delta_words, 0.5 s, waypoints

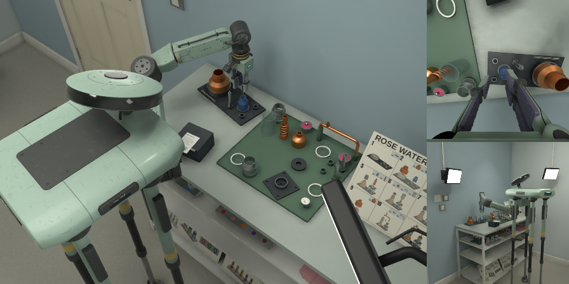R 28 1266 1421, 0 100 0, -67 0 74, 31. Base. Camera 1442, -5 75 66, 100 7 0

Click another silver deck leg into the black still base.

R right 148 down 12 near 130 tipaway 0 B500500500
